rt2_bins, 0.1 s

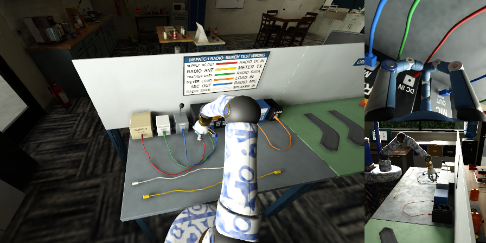R 632 -85 26, 25 0 -97, -9 100 -2, 2, tips 0 -13 132, 4 3 132, -7 5 131. Base. Head -10 42. Camera 22 137 721, 73 -13 -67, -17 -99 0

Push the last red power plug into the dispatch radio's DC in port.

0 131 128 129 128 130 130 255 128 128 128 128 128 128 128 128 128 128 128 128 128 128
